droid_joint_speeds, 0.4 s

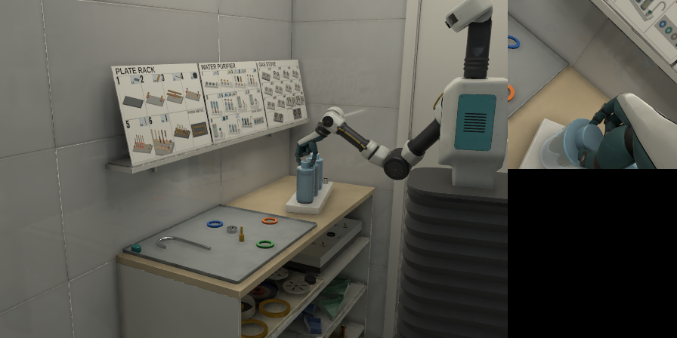R joints 32 20 93 15 -88 7, 572 -360 205, 0 0 -100, 99 -12 0, 21, tips 15 23 124, 16 73 126, 6 45 63, -10 43 56, -22 42 51. Torso joints 425. Base. Camera 85 1544 654, 34 -91 -24, -94 -35 0

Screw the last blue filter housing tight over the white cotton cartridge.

[0.28, -0.51, -0.60, -1.55, -0.32, 1.69, 0.94, 0.001, 0.013, -0.004, 0.000, -0.013, -0.003, 0.000, 0.000, 0.000, 0.000, 0.000, 0.000, 0.000, 0.000, 0.000, 0.000, 0.000, 0.000, 0.000]
